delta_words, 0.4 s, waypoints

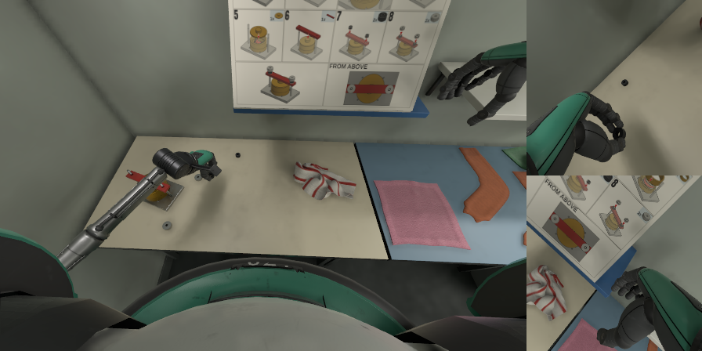R 394 236 325, -1 100 0, -14 0 99, 65, tips 15 7 124, 21 86 126, 4 86 125, -13 87 122, -28 89 109. L -188 558 377, 0 100 1, -19 1 -98, 13, tips 15 -30 125, 24 -58 126, 6 -59 126, -10 -43 56, -22 -42 51. Base. Head 2 55. Camera 1430, 0 83 55, 100 0 0

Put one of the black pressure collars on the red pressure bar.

R right 0t500500500i500500500m500500500r500501500l500500500 L left 113 up 53 near 30 ccw 6 close 13t501486496i499507498m500506498r500500500l500500500 B500500500
